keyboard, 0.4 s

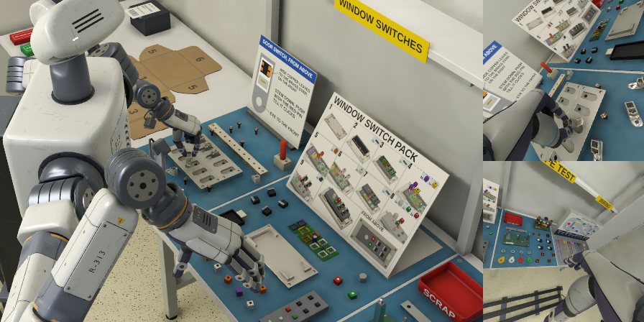R -37 846 783, 0 100 0, 100 0 -5, 96, tips 15 -12 123, 21 106 124, 4 106 125, -13 107 122, -28 104 102. L -146 1334 1693, 5 100 0, -100 5 0, 2, tips 15 -34 124, 16 -57 126, 7 -45 63, -10 -41 56, -22 -41 52. Base. Camera 1392, 0 63 78, 100 0 0

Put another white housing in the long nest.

L> d63 w8 e36 x2 ring 0 -2 -1 little 0 -1 -1
